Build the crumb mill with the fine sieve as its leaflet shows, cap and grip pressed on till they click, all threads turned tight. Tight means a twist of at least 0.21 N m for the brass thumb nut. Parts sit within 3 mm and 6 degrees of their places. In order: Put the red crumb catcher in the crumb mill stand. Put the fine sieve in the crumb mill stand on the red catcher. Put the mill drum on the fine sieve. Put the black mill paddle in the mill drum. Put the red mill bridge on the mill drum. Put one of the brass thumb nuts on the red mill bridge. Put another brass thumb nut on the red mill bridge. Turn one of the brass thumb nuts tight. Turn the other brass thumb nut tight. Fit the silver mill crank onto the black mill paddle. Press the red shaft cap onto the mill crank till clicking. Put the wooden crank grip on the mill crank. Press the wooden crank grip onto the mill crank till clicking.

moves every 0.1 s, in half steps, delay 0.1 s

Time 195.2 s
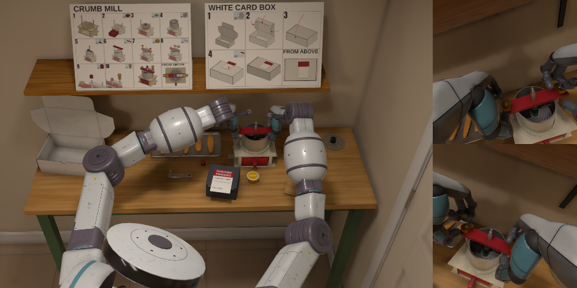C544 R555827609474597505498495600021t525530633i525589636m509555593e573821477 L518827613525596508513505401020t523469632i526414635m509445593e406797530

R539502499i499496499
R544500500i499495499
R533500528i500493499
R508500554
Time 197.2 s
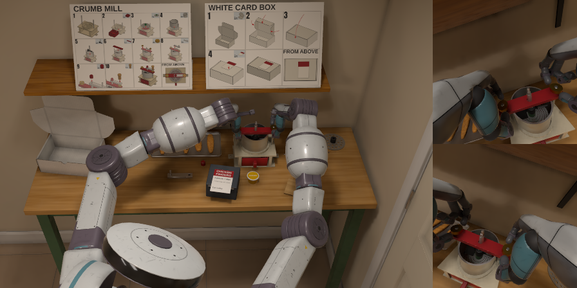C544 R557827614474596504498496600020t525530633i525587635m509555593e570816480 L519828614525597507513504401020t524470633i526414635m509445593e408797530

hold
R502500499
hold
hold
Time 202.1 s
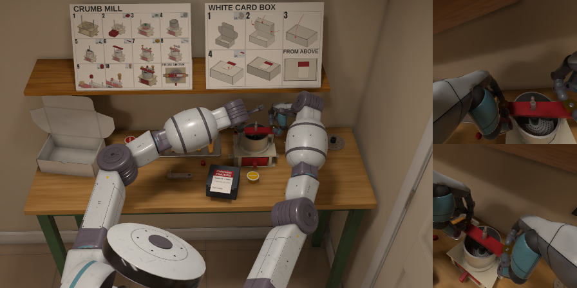C544 R557827613475597495477498597010t525537633i527578634m509556578e561805485 L518828613523597512541502409009t526462633i526422634m509444578e416795530

L501500504499534498500
L501500504499532498500
L502500503499522498500
hold
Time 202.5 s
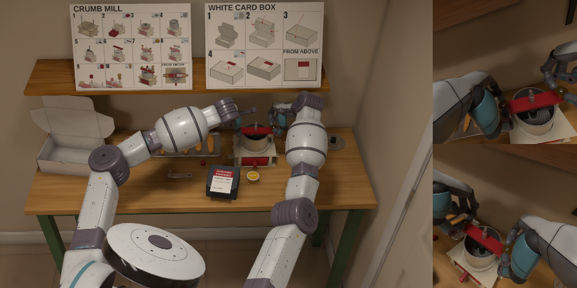C544 R557827613475597495477498597010t525537633i527578634m509556578e561805485 L518828614525597506518502402009t527462633i526422634m509444578e409797530

hold
L502500503500514500500
L502500503498526501500
L502498503497520500500e489498498
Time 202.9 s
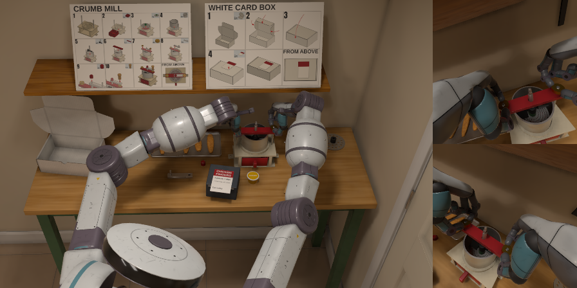C544 R557827613475597495477498597010t525537633i527578634m509556578e561805485 L518828614525597505512502401009t527462633i526422634m509444578e407798530

L501500502499508498500
R498502501 L503500500t498482491
hold
R498502501500502500500
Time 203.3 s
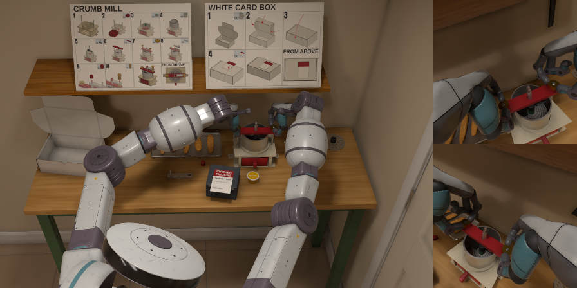C544 R557827613475597496477498597010t525537633i527578634m509556578e561805485 L518828614526597503504502400009t527462633i526422634m509444578e406797530

R498502501500514500500
R498502501497526500500
R498502501497532500500
R498502501500534500500
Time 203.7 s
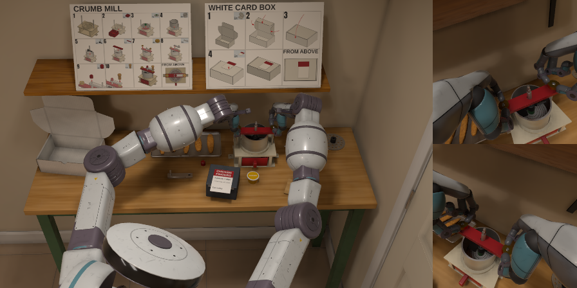C544 R557827613474597498487499599009t523537633i527578634m509556578e565810483 L518828614526597503504502400009t527462633i526422634m509444578e406797530

R500504500500534500500
R501502502500532500500
R500502503500520500500
R500502503500508500500t507517493
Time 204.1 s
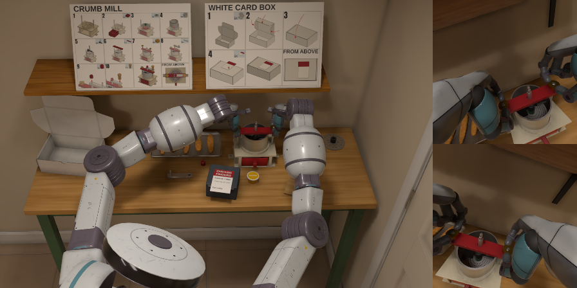C544 R557827613474597505511498599008t520538632i527577634m509556578e570817479 L518828614526597503504502400009t527462633i526422634m509444578e406797530

hold
hold
R501502502500514500500
R501502502500524500500e512502496
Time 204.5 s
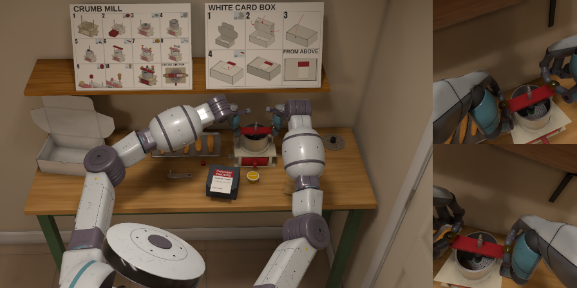C544 R557827613474597506514498599008t520538632i527577634m509556578e571818479 L518828614526597503504502400009t527462633i526422634m509444578e406797530

R502502503499520498500
Lt497482492
hold
R500502503
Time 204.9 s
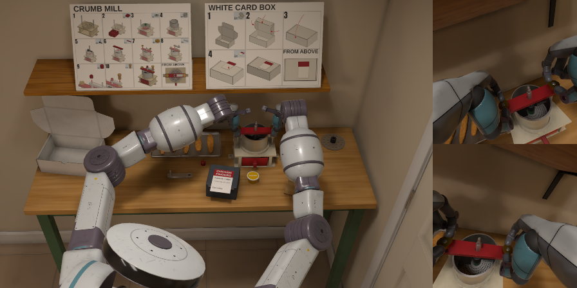C544 R557827613476597508526498597008t520538632i527577634m509556578e573818478 L518828614526597503504502400009t527462633i526422634m509444578e406798530

Rt506513495i501489495 Lt498487494i503513494
R501502502498502501500t502504499i500496499 L503500500t500495498i501505498
Rt500499500i501500500 Lt501500500i499500500
Ri500501500 Lt500501500i499499500
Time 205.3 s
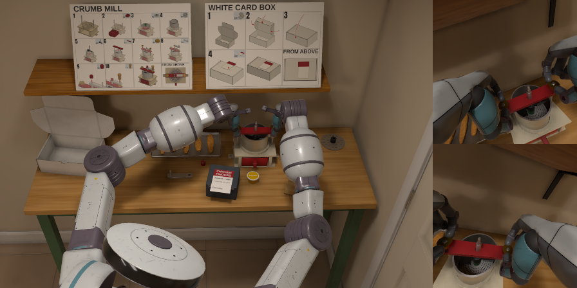C544 R557827613475597508526498597009t520537632i527577635m509556578e572818478 L518828614526597503504502400009t526463633i527422635m509444578e406798530

Rt501499500 L503500500t500501500i500499500
Rt501499500i500501500
Rt501497500i500503499 Lt500503499i500498499
Rt502492501i499508500m500499504 Lt499507500i499493500m500501504
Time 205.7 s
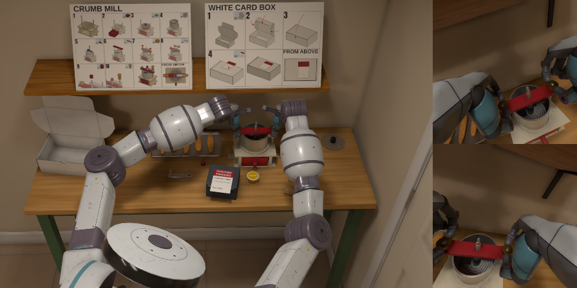C544 R558827614475597508526499596011t520536632i527579635m509556578e572818478 L519828614526597502503501400012t526464634i526420635m509444578e406798530

Rt504490502i498510500m500498509 Lt499508500i499491500m500502509
Rt504492501i498506501m500499510 Lt498505500i499494500m500501510
Rt503499500m500499509 Li500498500m500501509
Rm500500506 L500500500t499500500m500500506
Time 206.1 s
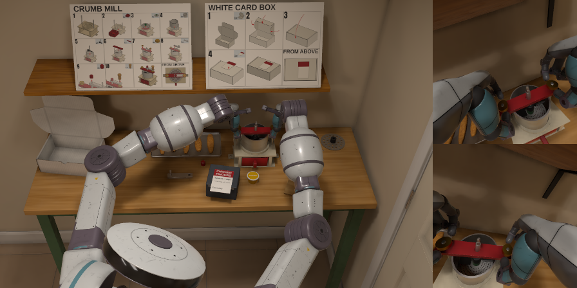C544 R558827614475597508527499596024t523526634i526588635m509554586e572818478 L519828614526597502503501400023t525472633i525412635m509446586e406798530

Rt500503500m500500504 Lm500500504
hold
hold
R504480499m500500501 L496482501m500500501
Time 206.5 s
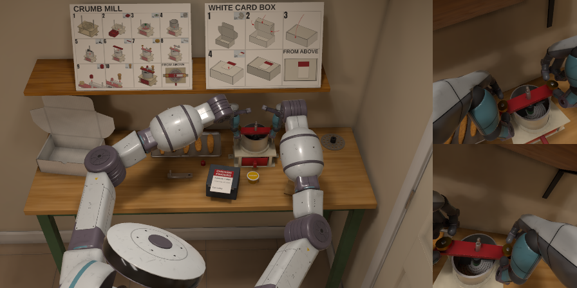C544 R558827614475597508527499596022t524529633i525588635m509554592e572818478 L519828614526597502503501400022t524472633i525412635m509446592e406798530

R508462497t500499500 L493464500
R503454490 L489460496
R494464482 L484470489502498499500
R478480467503498500500 L467482479502498496500
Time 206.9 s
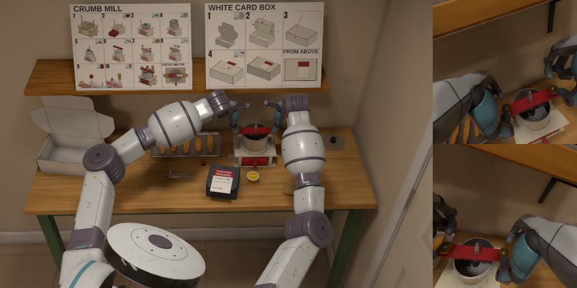C544 R558820612475597508527499596023t524528633i525588635m509554593e572815478 L517822613526596502503502400022t524472633i525412635m509446593e406795530

R458492454504496502500 L447494469504498492500e421506494
R439502441504494505500 L423504463504496489500e390514486
R421504437504492505500 L403510460502496486500e379524480
R410512439502492506500 L395514463498496484500e374530471
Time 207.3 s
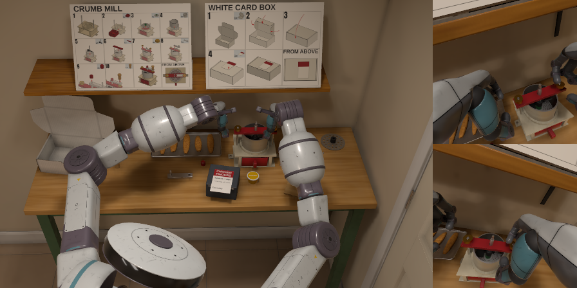C544 R548818602473596511524495597023t524528633i525588635m509554593e579822473 L504821607532594507506505400022t524472633i525412635m509446593e390796529

R405518449499490506500 L395516468498496484500e379530465
R405526459499490506500 L394518471498496484500e378528456
R403534467499490506500 L396520470498496484500e380528449
R402536475499490506500 L396516470498496484500e390524445
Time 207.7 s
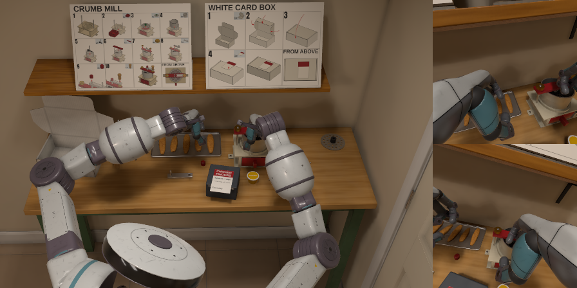C544 R527823591470595511518494598023t524528633i525588635m509554593e580832470 L482824599543590509510505401022t524472633i525412635m509446593e363803521

R400540479499490506500 L393516470499496486500e391520436
R401544484499490506500 L393516470499496486500e393516430
R402546485498490504500 L395518468498498484500e399514423
R404546489498492504500 L396518470498498484500e401510417
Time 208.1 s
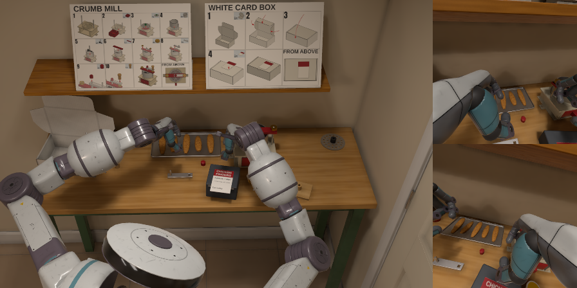C544 R505832587466594509511495599023t524528633i525588635m509554593e574840471 L459827593553584511514504401022t524472633i525412635m509446593e339807507

R406548490499492506500 L395516473498496484500
R407550489499490506500 L396518470498496484500
R416548490501492504500e465530506 L396516470499496486500
R432538493501494504500e474522505 L399514471499496486500
